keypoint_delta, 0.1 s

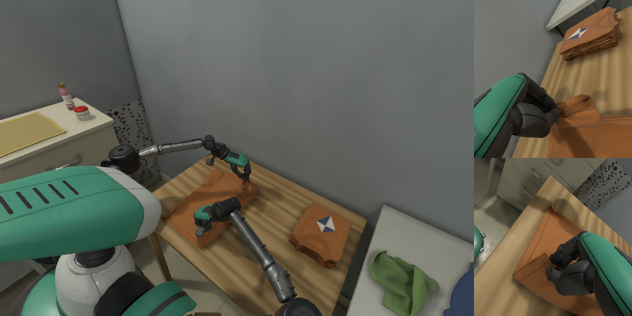R -99 740 486, 2 100 -2, -77 3 64, 0, tips 18 51 120, 21 61 126, 4 54 124, -13 51 122, -28 53 109. L 46 690 718, 24 97 -4, -96 24 12, 0, tips 17 -51 120, 17 -61 127, 5 -46 121, -12 -49 122, -27 -51 109. Base. Camera 812, 2 63 78, 100 -3 0

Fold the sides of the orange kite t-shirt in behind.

R488505509511498491511500491t502522487i499476490m500494496r500501500l500501500 L484511511505499499504498498t502478487i503526489m500501500r500499500l500500500 B500500500
